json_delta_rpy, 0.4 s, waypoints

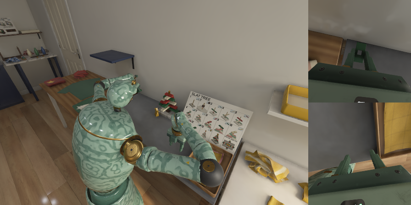R 393 -247 102, 0 0 -100, 21 -98 0, 59. L 618 553 72, 49 11 -87, 22 -97 0, 28. Base. Camera -44 -625 789, 50 67 -55, 80 -60 -1

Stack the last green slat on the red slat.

{"right": {"position": {"x": 0.1, "y": -0.1, "z": -0.1}}, "left": {"position": {"x": 8.2, "y": -146.6, "z": 79.3}, "rotation": {"roll": 0.1, "pitch": 0.1, "yaw": -0.4}, "grip": 0.21}}
